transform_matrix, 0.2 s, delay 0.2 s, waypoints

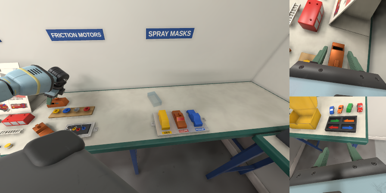R 150 -632 106, 62 -42 -67, -57 -82 -1, 58. L 314 805 51, -37 48 -79, 79 61 0, 63. Base. Head 30 40. Camera 203 42 474, 67 38 -64, 49 -87 0
right matrix: 0.544 -0.569 0.617 0.150 -0.384 -0.822 -0.420 -0.632 0.746 -0.009 -0.666 0.106; gripper: 0.058
left matrix: -0.487 0.790 -0.372 0.314 0.628 0.613 0.480 0.805 0.607 0.000 -0.795 0.051; gripper: 0.063
base: 0.000 0.000 0.000
head: 0.517 0.700

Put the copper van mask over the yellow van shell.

right matrix: 0.544 -0.570 0.615 0.149 -0.385 -0.821 -0.421 -0.632 0.745 -0.008 -0.667 0.107
left matrix: -0.481 0.797 -0.365 0.314 0.633 0.604 0.484 0.804 0.607 0.002 -0.795 0.025
base: 0.001 0.000 0.000
head: 0.515 0.699
